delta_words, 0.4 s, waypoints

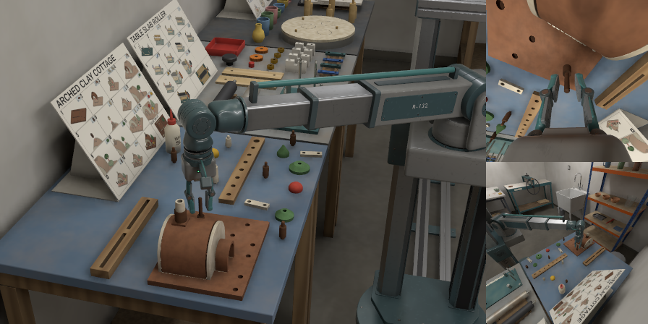R -103 870 1269, 0 100 2, -96 0 -27, 28. Base. Camera 942, 0 51 86, 100 0 0

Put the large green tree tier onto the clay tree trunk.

R up 63 tipaway 0
